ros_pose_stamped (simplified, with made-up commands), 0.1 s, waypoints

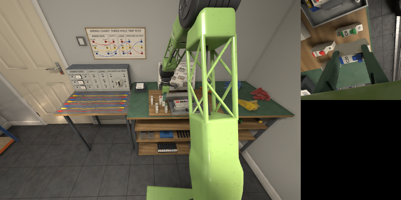R 749 129 143, 0 0 -100, -100 -8 0, 44. Base. Head 3 38. Camera 26 200 694, 78 4 -62, 6 -100 0
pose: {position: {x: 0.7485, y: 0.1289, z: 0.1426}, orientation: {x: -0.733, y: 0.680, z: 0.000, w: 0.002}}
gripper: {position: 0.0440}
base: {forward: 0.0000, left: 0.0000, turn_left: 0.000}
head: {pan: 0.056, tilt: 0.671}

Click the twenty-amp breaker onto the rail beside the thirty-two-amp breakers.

pose: {position: {x: 0.7567, y: 0.0903, z: 0.1716}, orientation: {x: -0.733, y: 0.680, z: 0.001, w: 0.002}}
gripper: {position: 0.0292}
base: {forward: -0.0001, left: 0.0001, turn_left: 0.000}
head: {pan: 0.045, tilt: 0.672}
